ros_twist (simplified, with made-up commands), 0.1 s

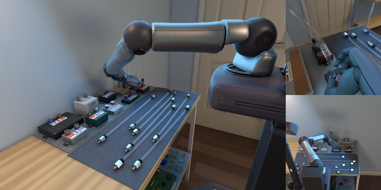R 639 -162 72, 40 -42 -81, -72 -69 0, 16, tips 17 25 106, 17 69 107, 6 44 74, -10 40 66, -22 39 60. Base. Camera 85 650 451, 46 -79 -40, -87 -49 -3

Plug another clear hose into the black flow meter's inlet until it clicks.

twist: {linear: {x: -0.075, y: 0.151, z: 0.064}, angular: {x: 0.37, y: 0.11, z: -0.09}}
gripper: {position: 0.016}
thumb: {thumb_x: 0.000, thumb_y: 0.000, thumb_z: 0.000}
index: {index_x: 0.000, index_y: 0.000, index_z: 0.000}
middle: {middle_x: 0.000, middle_y: 0.000, middle_z: 0.000}
ring: {ring_x: 0.000, ring_y: 0.000, ring_z: 0.000}
little: {little_x: 0.000, little_y: 0.000, little_z: 0.000}
cmd_vel: {linear: {x: 0.000, y: 0.000}, angular: {z: 0.00}}
